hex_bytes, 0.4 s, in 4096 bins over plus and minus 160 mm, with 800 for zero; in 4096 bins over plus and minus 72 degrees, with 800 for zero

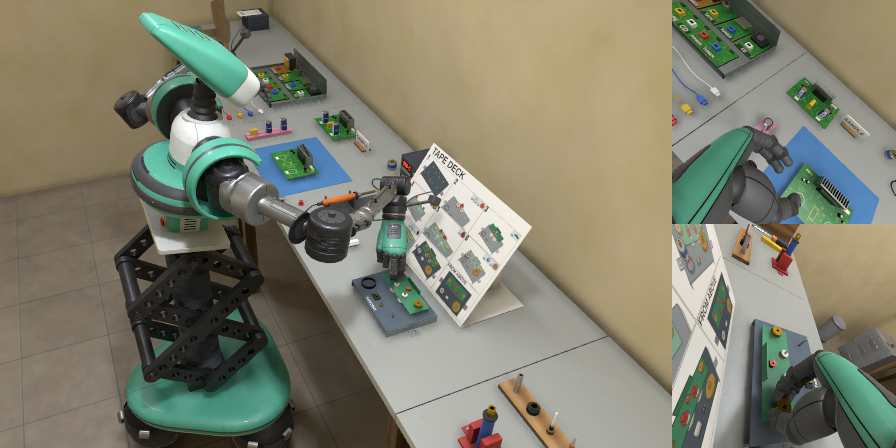R 173 1050 1213, 1 100 0, -7 0 -100, 10, tips 18 33 124, 23 53 124, 6 61 125, -10 43 56, -22 42 51. L -227 897 1925, 59 61 -53, -21 -51 -83, 32, tips 15 -24 124, 24 -70 125, 6 -70 125, -10 -40 66, -21 -39 60. Base. Camera 1096, 1 60 80, 100 -2 0

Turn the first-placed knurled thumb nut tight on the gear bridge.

7F57E07C980280754EDAC83477482280282580980285A81A800800800800800800800800800800800800ABE800800800800800800800800800800800800800800800800800800
